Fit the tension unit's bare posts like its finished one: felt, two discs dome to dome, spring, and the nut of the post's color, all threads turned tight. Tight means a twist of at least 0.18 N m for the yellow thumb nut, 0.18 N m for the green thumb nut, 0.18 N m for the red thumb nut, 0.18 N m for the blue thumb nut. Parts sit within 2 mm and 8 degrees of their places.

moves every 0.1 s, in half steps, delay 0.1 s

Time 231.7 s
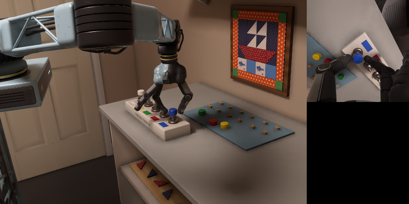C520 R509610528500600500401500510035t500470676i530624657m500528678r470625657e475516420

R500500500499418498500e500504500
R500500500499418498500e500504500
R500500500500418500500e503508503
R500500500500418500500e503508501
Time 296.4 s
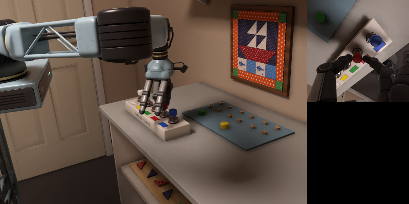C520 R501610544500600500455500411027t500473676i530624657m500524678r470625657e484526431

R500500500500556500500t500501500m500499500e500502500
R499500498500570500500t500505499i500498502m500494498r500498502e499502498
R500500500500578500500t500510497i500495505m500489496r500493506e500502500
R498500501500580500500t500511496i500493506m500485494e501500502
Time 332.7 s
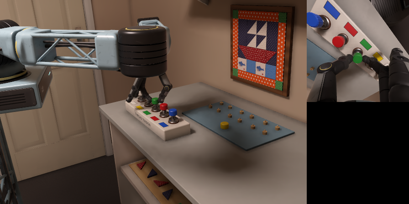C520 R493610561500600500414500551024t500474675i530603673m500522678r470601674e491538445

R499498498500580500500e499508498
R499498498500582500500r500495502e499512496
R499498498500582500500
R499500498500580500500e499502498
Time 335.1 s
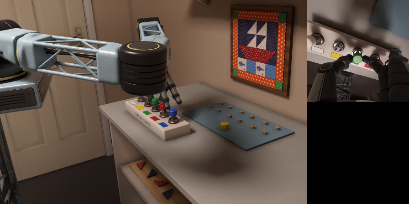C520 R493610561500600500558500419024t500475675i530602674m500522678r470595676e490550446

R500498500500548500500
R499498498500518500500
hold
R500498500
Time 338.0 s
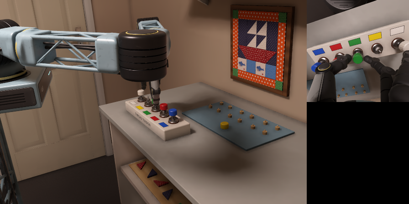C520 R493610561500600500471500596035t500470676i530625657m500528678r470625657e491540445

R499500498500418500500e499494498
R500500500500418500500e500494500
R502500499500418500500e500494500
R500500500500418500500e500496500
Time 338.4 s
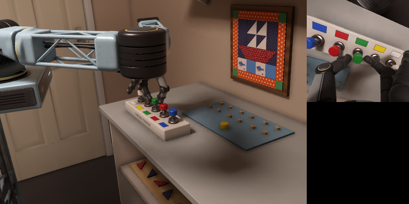C520 R493610560500600500421500562035t500470676i530625657m500528678r470625657e491538445

R500500500500418500500e500494500
R500500500500418500500e501492502
R502500499499418498500e501492502
R502498499499418498500e501492502
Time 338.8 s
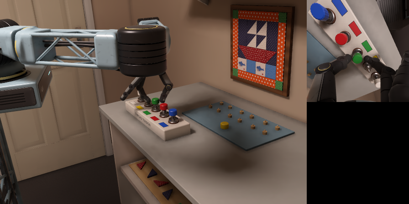C520 R493610560500600500400500506035t500470676i530624657m500528678r470624657e491537445

R500498500500418500500e500496500
R500500500500418500500e500492500
R500502500500418500500e500492500
R500500500500418500500e500494500
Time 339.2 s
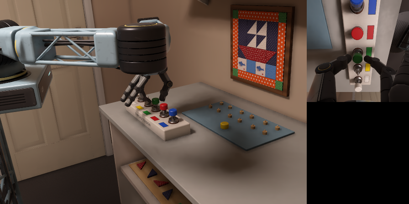C520 R493610560500600500415500448035t500470676i530624657m500528678r470624657e491536445

R500498500500418500500e500494500
R500500500500418500500e500496500
R500498500500418500500e501496504
R501500502500424500500e504498505
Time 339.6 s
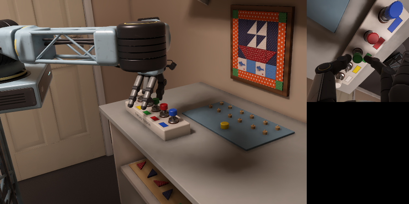C520 R493610560500600500460500409035t500470676i530624657m500528678r470624657e491535445

R501500502500452500500
hold
hold
hold
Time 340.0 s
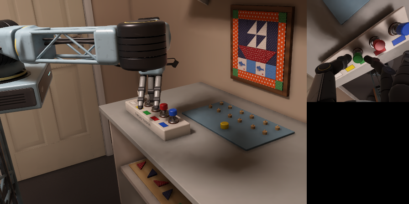C520 R493610561500600500480500402035t500470676i530624657m500528678r470624657e491534445

R499500498500504500500t500504500m500497500
R499500498500506500500t500505500m500495500
R500498500500512500500t500505500
R500498500500520500500t500502500m500495500e501502502
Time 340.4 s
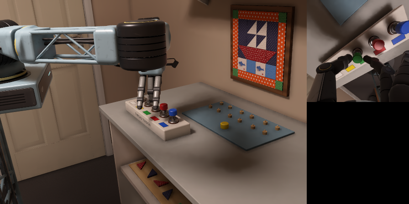C520 R493610560500600500475500403028t500473676i530624657m500524678r470624657e491534445

R500500500500538500500t500499500m500495500e499508498
R499500498500556500500t500502500m500499500e499508498
R500500500500570500500t500506498i500498502m500494498r500498502e500502500
R498500501500578500500t500510497i500493506m500489496r500493506e500502500
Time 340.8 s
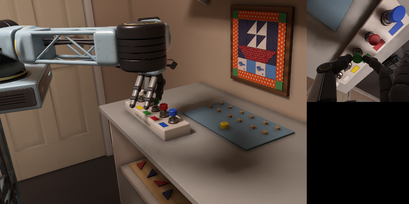C520 R493610560500600500441500419026t500473676i530624657m500523678r470624657e491535445

R500500500500580500500t500511496m500486494e500504500
R499500498500580500500i500492506r500493506e499506498
R499500498500580500500t500510497i500492506m500486495r500492506e499506498
R499498498500580500500i500492506r500492506e498506501
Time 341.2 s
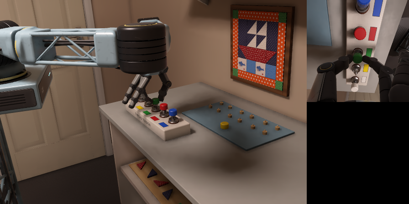C520 R493610560500600500406500466024t500475675i530615665m500522677r470617664e491536445

R499498498500580500500i500492505r500492506e501506502
R499500498500580500500i500492505r500492505e499504503
R499498498500580500500i500492505e499504498
R500500500500580500500i500492505r500497502e500506500
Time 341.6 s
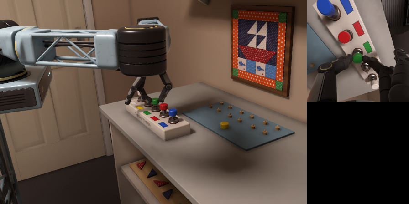C520 R493610560500600500403500524024t500475676i530606671m500522678r470606671e491537445

R497500499500582500500i500493504r500496502e500508500
R500500500500582500500e500506500
R499500498500580500500r500498501e499504498
R499500498500580500500i500498501r500497501e499506498
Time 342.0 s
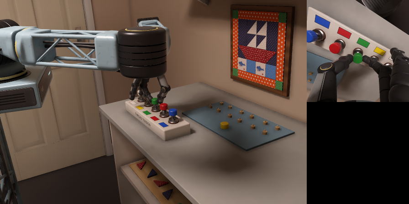C520 R493610560500600500433500574024t500475676i530599675m500522678r470602673e491539445

R499500498500580500500i500498501r500497502e499506498
R499500498500580500500e499506498
R499498498500580500500r500496502e499506498
R499498498500580500500i500499500r500499500e499508498
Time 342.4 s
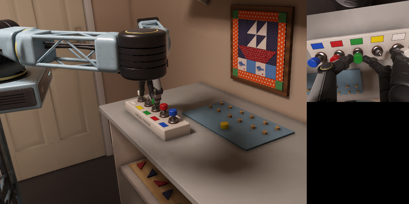C520 R493610560500600500485500599024t500476675i530598675m500523678r470600675e491540445

R500500500500580500500e500510500
R500500500500580500500i500498500r500499500e500508500
R500498500500580500500i500498501r500498501e500508500
R500498500500580500500
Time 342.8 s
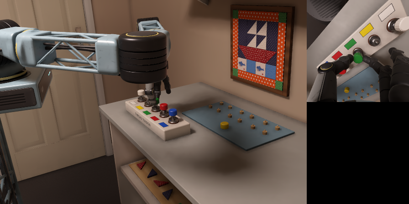C520 R493610561500600500543500590024t500476675i530596676m500523678r470598675e491542445

R499500498500582500500m500484494r500497501e499506498
R499500498500582500500e499512496
R499498498500580500500e499516503
R500498500500580500500
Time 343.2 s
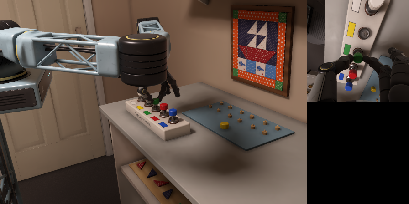C520 R493610561500600500586500551024t500476675i530595676m500523678r470595676e491544445

R500500500500580500500e499508498
R499500498500580500500e499514496
R499498498500580500500
R499498498500580500500e499508496
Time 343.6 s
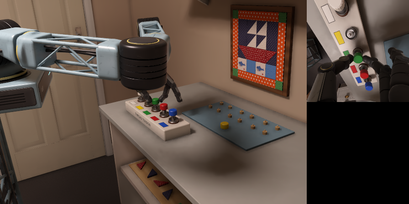C520 R493610561500600500600500494024t500476675i530595676m500523678r470595676e491545446

R499498498500580500500e498516501
R499498498500582500500
R499500498500582500500e499510496
R499498498500580500500e498516501
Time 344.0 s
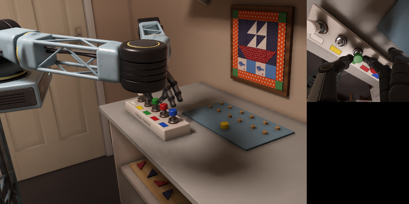C520 R493610561500600500579500439024t500476676i530595676m500523678r470595676e491548446

R499498498500580500500
R499498498500574500500e498512501
R499498498500548500500
hold
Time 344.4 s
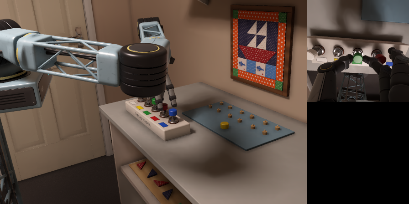C520 R493610561500600500541500409024t500475676i530595676m500522678r470595676e490550446

hold
hold
R497498499500496500500t500505499m500493498
R497498499500488500500t500501500m500500501
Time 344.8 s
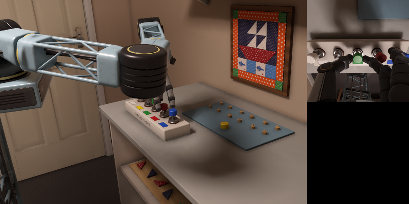C520 R493610561500600500540500408024t500475676i530595676m500522678r470595676e490550446

R497498499500474500500t500499500m500501500
R497500499500458500500e501494502
R500500500500438500500t500499499m500500499e501496502
R500500500500424500500t500499499m500501499
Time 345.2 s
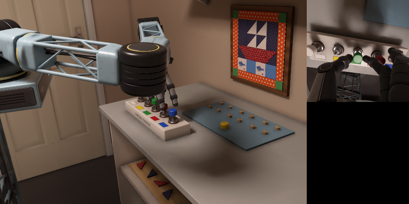C520 R493610561500600500565500424028t500473676i530595676m500524678r470595676e490549446

R500500500500418500500t500497500m500503500e501484497
R498500501500416500500t500496500m500503500e501494502
R498500501500416500500t500498500i500505497r500505497
R500500500500418500500i500517491r500516491e501490502
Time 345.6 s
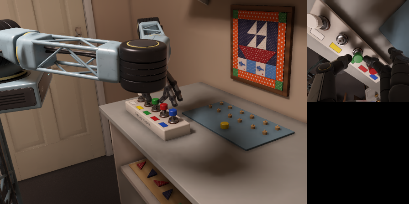C520 R493610561500600500597500475033t500470676i530596676m500527678r470595676e491546445

R500498500500418500500i500517491m500501500r500520488e501496502
R500500500500418500500i500516490r500520488
R500500500500418500500t500499500i500511492r500513491e501488502
R499500498500418500500r500510493e499494498
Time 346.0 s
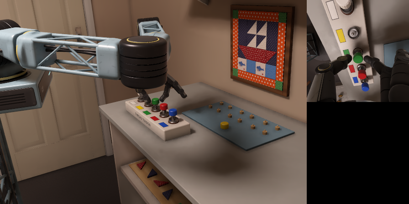C520 R493610561500600500594500534034t500470676i530613666m500528678r470618663e491544445

R500500500500418500500i500507494r500507495e501494502
R500500500500418500500i500505496e501492502
R498498501500418500500i500505496r500502498e501492502
R499500498500418500500
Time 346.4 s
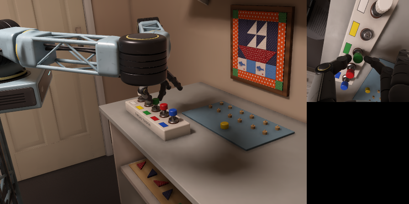C520 R493610561500600500558500582035t500470676i530619662m500528678r470624658e491542445

R499500498500418500500i500505496e500490500
R500498500500418500500i500504496e500496500
R500500500500418500500e500496500
R500500500500418500500e501492502
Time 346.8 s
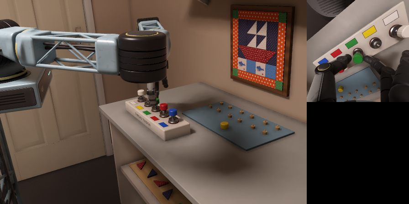C520 R493610561500600500501500600035t500470676i530624658m500528678r470624657e491541445

R499500498500418500500e500490500
R500500500500418500500e501490502
R500500500500418500500e500494500
R500500500500418500500e500494500
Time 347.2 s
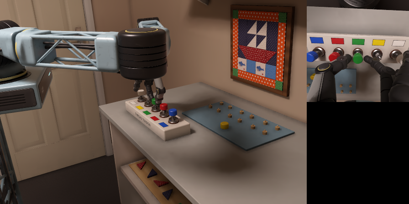C520 R492610561500600500444500583035t500470676i530625657m500528678r470624657e491539445

R499502498499418498500e500492500
R502500499499418498500e501494502
R500500500498418501500e501496504
R500500500498418501500e503494501
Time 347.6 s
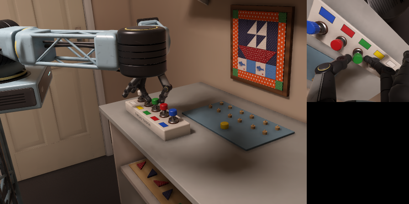C520 R493610560500600500407500536035t500470676i530625657m500528678r470624657e491538445

R500500500500418500500
R500500500500418500500e500496500
R502496499500418500500e499498498
R500502500500418500500
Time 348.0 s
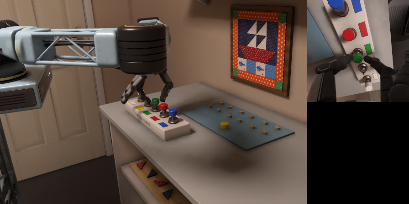C520 R493610560500600500403500476035t500470676i530625657m500528678r470624657e491536445

R500502500500418500500e500496500
R500498500500418500500e500496500
R500500500500418500500e500496500
R500500500500418500500e500494500
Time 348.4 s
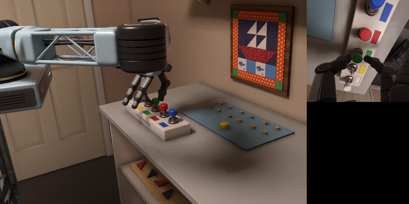C520 R493610560500600500434500425035t500470676i530625657m500528678r470624657e491535445

R501500502500418500500e501494502
R501500502500424500500e501496502
R500500500500452500500
hold
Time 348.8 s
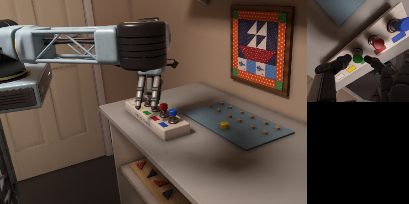C520 R493610560500600500479500402035t500470676i530625657m500528678r470624657e491534445

hold
hold
R500500500500504500500t500503500m500497500
R500500500500506500500t500504500m500496500
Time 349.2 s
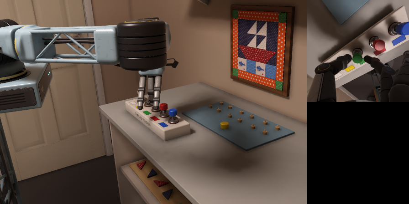C520 R493610560500600500479500402034t500470676i530625657m500528678r470624657e491534445

R500500500500512500500t500504500m500496500
R500500500500520500500t500504500m500496500e500504500
R500500500500538500500t500499500m500496500e500506500
R500500500500556500500t500499500m500496500e500504500
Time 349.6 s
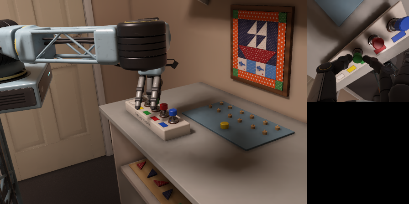C520 R493610560500600500463500407027t500473676i530625657m500524678r470624657e491535445

R500498500500570500500t500503499i500499501m500496499r500499501e500502500
R498498501500578500500t500508498i500494505m500491497r500494505e500508500
R500500500500580500500t500511497i500493506m500486495r500493506e500506500
R500500500500580500500i500492506r500492506e500504500
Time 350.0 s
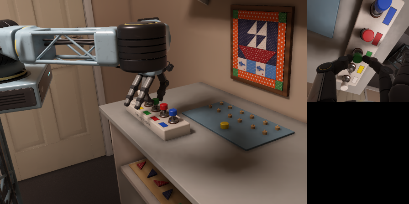C520 R493610560500600500420500440024t500474675i530621660m500522678r470620661e491536445

R500500500500580500500i500492506m500486495r500492506e500504500
R500500500500580500500t500509497i500492506r500492506e500506500
R499500498500580500500i500492505r500492505e499510496
R497500499500580500500i500492505r500492505e499510496
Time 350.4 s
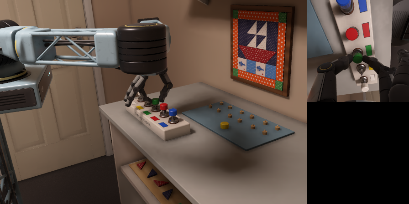C520 R493610560500600500400500494024t500474675i530612667m500522678r470611668e491537445

R500500500500580500500i500492505r500492505e500506500
R500500500500580500500i500492505m500486495r500492505e500506500
R500498500500580500500i500492505r500492505e500504500
R499500498500580500500i500491504r500493504e499502498
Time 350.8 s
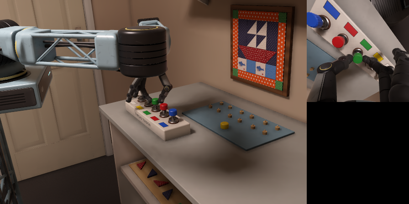C520 R493610561500600500414500551024t500475675i530602673m500522678r470602673e491538445

R497500499500580500500e499504498
R500498500500582500500i500495502e499510498
R500500500500582500500
R497500499500580500500e499506498
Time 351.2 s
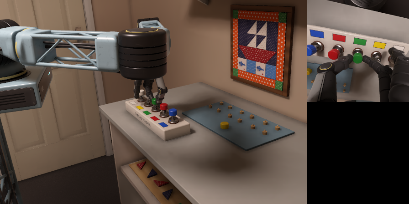C520 R493610561500600500458500591024t500475675i530595676m500522678r470598676e491539445

R497498499500580500500e499508498
R499498498500580500500e499510498
R500498500500580500500e500506500
R498498501500580500500e500508500
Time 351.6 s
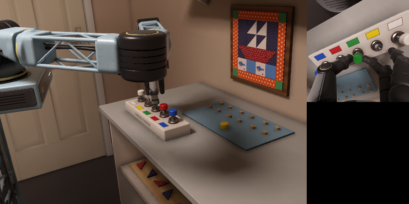C520 R493610561500600500515500599024t500475675i530595676m500522678r470598676e491541445

R498500501500580500500e500510500
R500498500500580500500e499512498
R499498498500580500500
R499498498500580500500e499506498
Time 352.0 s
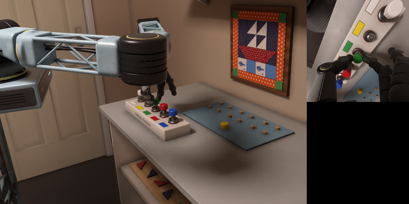C520 R493610561500600500568500574024t500475675i530595676m500522678r470598676e491543445

R500498500500580500500e499512498
R500498500500580500500e499514498
R500498500500582500500
R500498500500582500500e499508498
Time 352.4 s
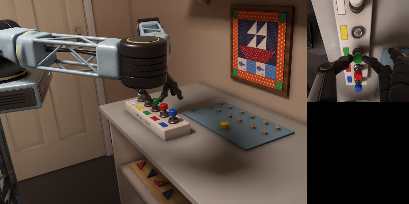C520 R493610561500600500597500523024t500475675i530595676m500522678r470597676e491545446

R499498498500580500500e498516501
R499500498500580500500
R500498500500580500500e500506500
R500498500500580500500e499510498
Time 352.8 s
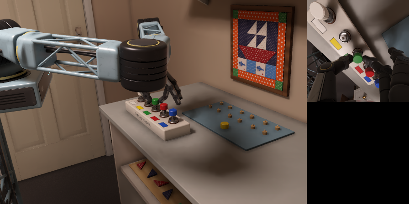C520 R493610561500600500594500465024t500475675i530595676m500522678r470597676e491547446

R499498498500580500500e498518501
R499498498500580500500
R499498498500582500500e499510496
R499498498500576500500
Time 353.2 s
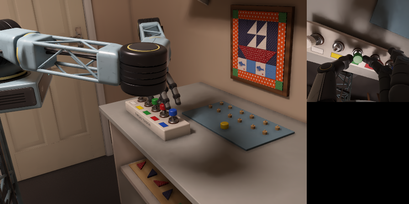C520 R493610561500600500564500423024t500475675i530595676m500522678r470597676e491549446

R500498500500548500500e499512503
hold
hold
hold
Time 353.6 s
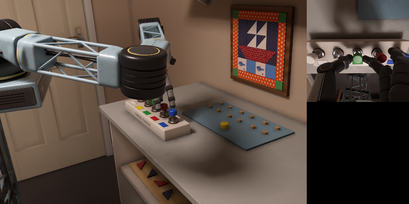C520 R493610561500600499540500408024t500474675i530595676m500522678r470597676e490551446

hold
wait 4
R498496501500496500500t500505499m500493498
R498496501500490500500t500499500m500499500
R498498501500476500500m500501500
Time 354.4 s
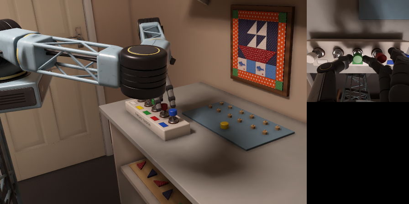C520 R493610561500600499543499410025t500474676i530595676m500523678r470597676e490550446

R498498501500460500500t500499500e501492497
R500498500500440500500t500499500m500500499e501492496
R500500500500424500500t500498500m500500499e501490496
R500500500500418500500t500497500m500502499e501486496
